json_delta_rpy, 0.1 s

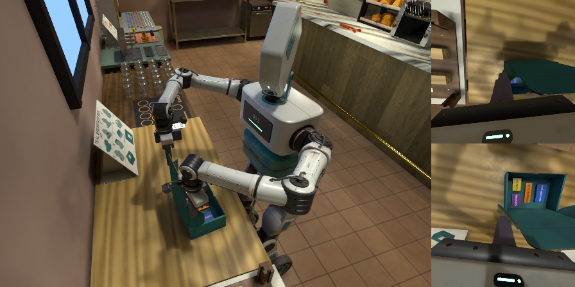R 496 -131 214, 1 9 -100, 16 98 9, 0. L 505 166 214, 1 -9 -100, 11 -99 9, 0. Base. Camera 681 703 1008, -34 -69 -64, -90 44 0

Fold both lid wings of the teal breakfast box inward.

{"right": {"position": {"x": -3.2, "y": 6.8, "z": 0.1}}, "left": {"position": {"x": -3.1, "y": -6.2, "z": -0.4}, "rotation": {"roll": 0.0, "pitch": 0.0, "yaw": 0.3}}}
